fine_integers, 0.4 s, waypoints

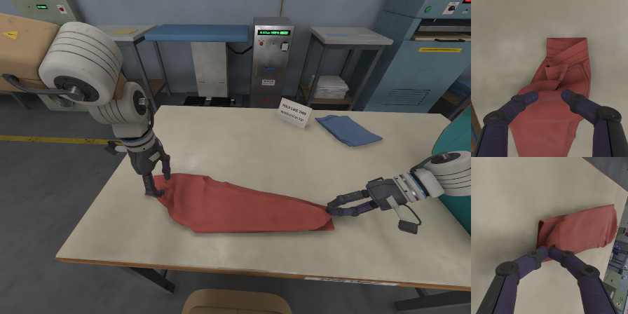R 354 -237 25, 0 71 -71, 0 71 71, 0, tips 0 -8 148, 0 5 146. L 381 209 73, 4 -1 -100, 100 0 4, 30, tips 0 24 146, 0 -23 147. Base. Camera 115 4 454, 70 4 -71, 6 -100 0
35400,-23676,2533,15,28996,12007,0,0,-843,14766,0,479,14591,38121,20885,7339,22021,21924,408,3023,0,2397,14574,0,-2286,14652,0,0,0

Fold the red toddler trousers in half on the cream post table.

35386,-23706,2539,-28,28972,12028,55,0,2659,12380,0,-3680,11239,41233,23635,7378,22240,22174,15,3098,0,2381,14571,0,-2345,14601,20,1,0
